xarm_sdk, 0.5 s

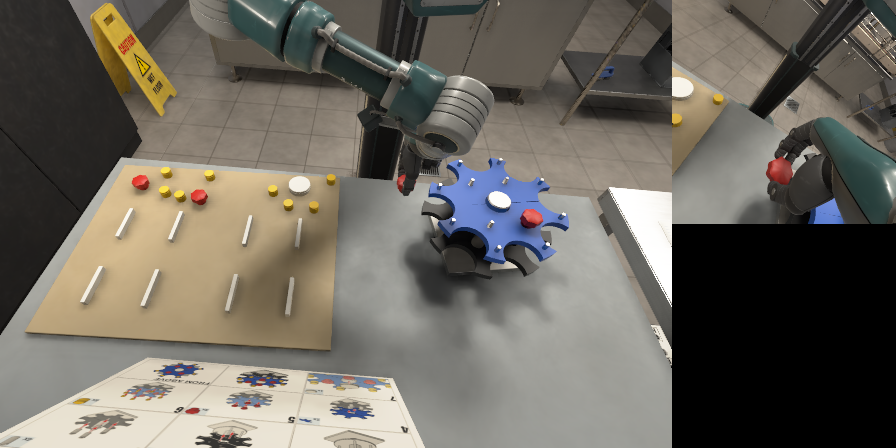R 412 -137 165, 8 -4 -100, -95 31 -9, 27, tips 15 25 124, 24 67 125, 6 66 125, -10 42 56, -22 41 51. Base. Camera 808 -357 611, -58 13 -81, 17 98 4
arm.set_servo_cartesian([412.3, -136.9, 165.1, -174.8, -0.4, -108.2])
arm.set_gripper_position(236)
arm.move_thumb(15.3, 24.9, 124.2)
arm.move_index(23.7, 66.7, 125.1)
arm.move_middle(6.0, 66.5, 125.2)
arm.move_ring(-10.0, 42.3, 56.2)
arm.move_little(-21.7, 41.4, 51.1)
base.move(0.0, 0.0, 0.0)

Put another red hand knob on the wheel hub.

arm.set_servo_cartesian([498.9, -18.5, 190.1, -174.7, 0.0, -95.5])
arm.set_gripper_position(105)
arm.move_thumb(16.3, 44.6, 119.1)
arm.move_index(22.5, 58.4, 122.9)
arm.move_middle(5.9, 56.6, 121.2)
arm.move_ring(-10.4, 41.8, 56.6)
arm.move_little(-21.1, 40.6, 51.7)
base.move(0.1, 0.1, 0.0)
